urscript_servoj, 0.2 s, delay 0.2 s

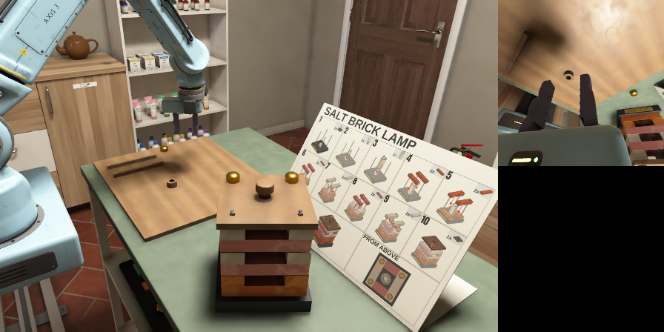R joints -20 40 -3 103 -8 43 128, 550 156 146, 0 0 -100, 83 -56 0, 38. Torso joints 575. Base. Camera 118 -741 544, 51 73 -46, 83 -56 2
servoj([-0.3432, 0.6925, -0.0503, 1.8032, -0.1442, 0.7536, 2.2385])
rq_move(121)
set_torso([0.575])
set_base([0.000, 0.000, 0.0000])

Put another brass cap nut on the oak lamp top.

servoj([-0.4999, 0.8115, -0.0466, 1.6707, -0.1490, 0.7709, 2.3637])
